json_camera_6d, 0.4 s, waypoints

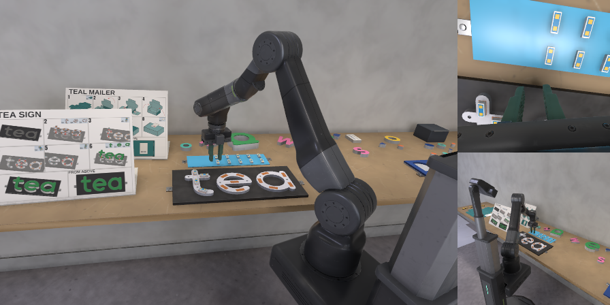R -55 20 1153, -6 90 43, 92 -12 38, 27. Base. Camera 586, 6 -90 -44
{"arm": {"position": [-0.055, 0.020, 1.153], "rotation": [-0.397, -0.420, 0.816, 0.916, -0.122, 0.382], "gripper": 0.027}, "base": [0.000, 0.000, 0.000]}

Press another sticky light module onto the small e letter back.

{"arm": {"position": [-0.045, 0.000, 1.201], "rotation": [-0.189, -0.438, 0.879, 0.980, -0.028, 0.197], "gripper": 0.027}, "base": [0.000, 0.000, 0.000]}
